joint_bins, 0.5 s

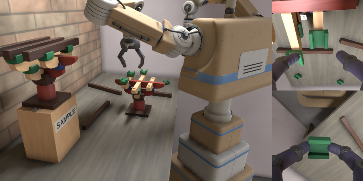R joints 138 0 -98 105 -68 42 111, 284 -35 243, 0 0 -100, 1 100 0, 27, tips 0 -20 145, 0 23 146. L joints 148 63 -116 138 -74 27 31, 306 304 214, 17 -20 -97, 72 69 -1, 59, tips 0 38 146, 0 -37 146. Torso joints 430. Base. Camera -562 829 487, 78 -50 -37, -53 -85 1

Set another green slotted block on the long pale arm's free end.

128 127 128 128 128 128 128 23 128 128 128 128 128 128 99 66 140 95 172 120 128 120 128 128 128 128 128 128 128 128 128 128
